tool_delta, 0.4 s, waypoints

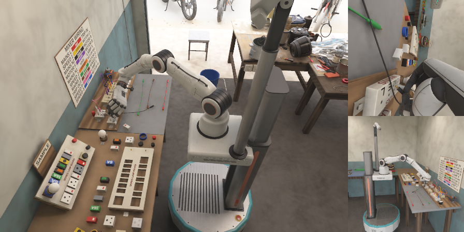R -422 1061 1073, -70 58 -43, 51 -2 -86, 0, tips 23 52 155, 26 75 157, 10 64 89, -15 61 79, -32 60 72. Base. Camera 1132, 0 71 71, 100 0 0

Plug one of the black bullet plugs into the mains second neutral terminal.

R503500493498497503500t503508496i501492496m500500500r501500500l500500500 B500500500
